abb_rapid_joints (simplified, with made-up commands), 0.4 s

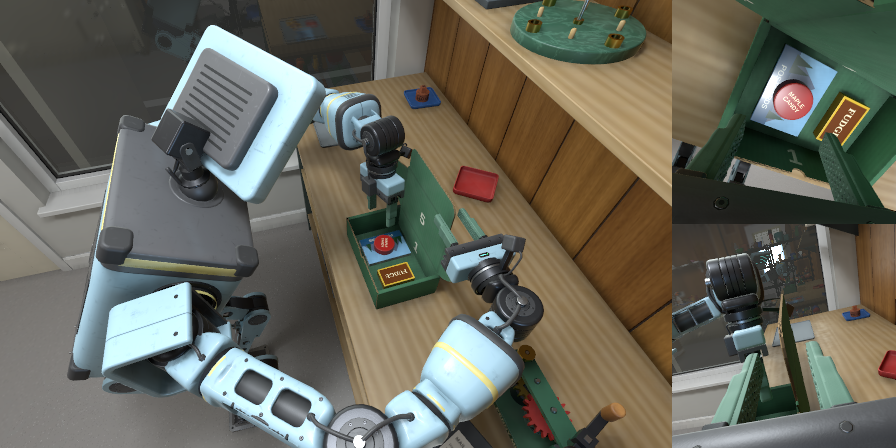R joints 132 49 -96 77 4 64 93, 601 -162 257, -2 100 0, 100 2 -1, 40. L joints 132 15 -81 86 -79 93 -92, 522 0 124, -1 -15 -99, 26 -96 14, 67. Torso joints 298. Base. Camera 286 -560 816, 14 62 -77, 97 -26 -4
T_ROB_R: MoveAbsJ [132.4,49.3,-95.6,76.9,4.0,64.0,93.1], v10, fine, tool0;
T_ROB_R: g_MoveTo 40.0;
T_ROB_L: MoveAbsJ [132.5,14.9,-81.2,86.3,-79.3,93.3,-91.8], v10, fine, tool0;
T_ROB_L: g_MoveTo 67.4;
Set_torso [297.8];
Set_base [0.0,0.0,0.0];

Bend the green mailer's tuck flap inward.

T_ROB_R: MoveAbsJ [132.6,49.2,-95.6,76.9,4.0,63.8,93.3], v10, fine, tool0;
T_ROB_L: MoveAbsJ [129.8,32.6,-77.0,102.2,-77.6,80.8,-66.7], v200, fine, tool0;
Set_torso [296.5];
Set_base [0.0,0.1,0.0];
